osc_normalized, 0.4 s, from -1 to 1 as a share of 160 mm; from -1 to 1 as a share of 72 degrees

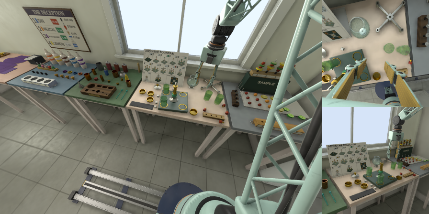R 763 95 190, -1 1 -100, -31 -95 -1, 74. Base. Camera 56 229 659, 64 16 -75, 25 -97 0

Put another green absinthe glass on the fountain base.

[0.221, -0.409, -0.244, -0.001, -0.001, 0.041, 0.16, 0.000, 0.000, 0.000]
